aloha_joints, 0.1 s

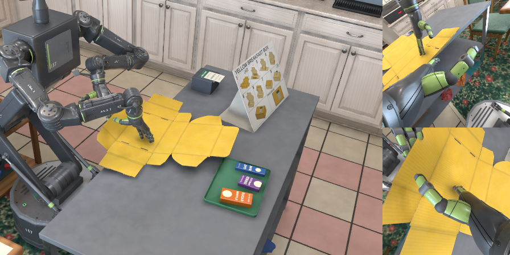R joints 69 23 -63 74 70 -94 -39, 532 -140 862, -3 -48 -88, 10 87 -48, 95, tips 116 43 47, 27 144 96, 4 162 91, -18 145 97, -38 123 85. L joints 54 30 -82 140 28 -89 82, 287 -11 848, -11 -18 -98, -92 38 4, 89, tips 116 -43 47, 27 -143 97, 4 -151 105, -18 -143 100, -40 -122 86. Torso joints 375. Base. Camera 1255 -1318 1946, -30 76 -58, 90 42 8
[0.936, 0.515, -1.435, 2.449, 0.486, -1.557, 1.423, 0.93, 0.116, -0.043, 0.047, 0.027, -0.143, 0.097, 0.004, -0.151, 0.105, -0.018, -0.143, 0.100, -0.040, -0.122, 0.086, 1.201, 0.398, -1.097, 1.291, 1.221, -1.646, -0.687, 0.99, 0.116, 0.043, 0.047, 0.027, 0.144, 0.096, 0.004, 0.162, 0.091, -0.018, 0.145, 0.097, -0.038, 0.123, 0.085, 0.375, 0.000, 0.000, 0.000]

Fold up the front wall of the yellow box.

[0.990, 0.549, -1.362, 2.398, 0.576, -1.492, 1.352, 0.94, 0.116, -0.043, 0.047, 0.027, -0.144, 0.096, 0.005, -0.153, 0.102, -0.018, -0.146, 0.096, -0.043, -0.125, 0.082, 1.207, 0.374, -1.134, 1.258, 1.194, -1.674, -0.684, 0.83, 0.116, 0.043, 0.048, 0.027, 0.141, 0.099, 0.005, 0.151, 0.106, -0.018, 0.145, 0.097, -0.038, 0.123, 0.085, 0.375, 0.000, 0.000, 0.000]
